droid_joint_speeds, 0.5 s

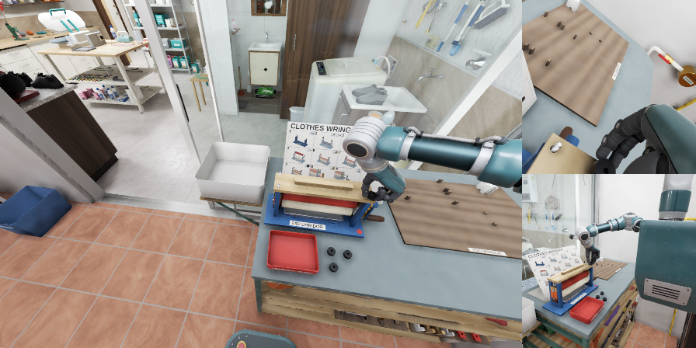R joints 108 47 -116 104 79 -106 146, 509 -274 201, 0 1 -100, -5 -100 -1, 20, tips 15 27 125, 24 63 126, 6 62 126, -10 40 66, -22 39 59. Torso joints 791. Base. Camera 134 7 633, 69 10 -72, 14 -99 0

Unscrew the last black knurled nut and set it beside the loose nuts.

[0.20, 0.49, -0.16, 0.52, -0.67, 0.76, -1.40, 0.97, -0.001, 0.017, -0.005, -0.001, -0.010, -0.002, 0.000, -0.003, -0.004, 0.000, 0.000, -0.010, 0.002, 0.001, -0.005, 0.001, 0.000, 0.000, 0.000]
